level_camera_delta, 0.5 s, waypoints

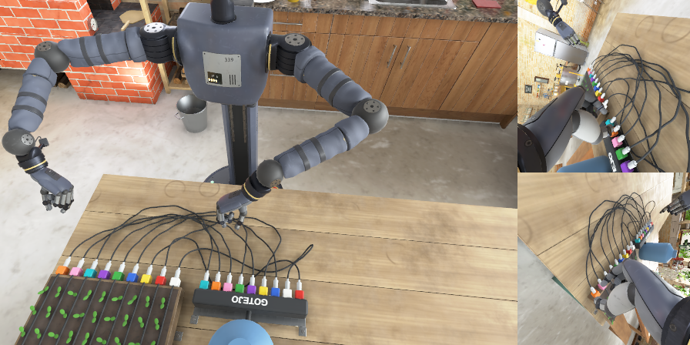R -623 818 490, -30 80 -52, 94 34 -3, 12, tips 15 28 124, 15 66 125, 6 44 74, -10 40 66, -22 39 60. L -80 818 434, -6 90 -42, 99 0 -14, 12, tips 15 -27 124, 16 -66 125, 6 -44 74, -10 -40 66, -22 -39 59. Base. Camera 990, 0 79 61, 100 -1 0

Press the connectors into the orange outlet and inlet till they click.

done
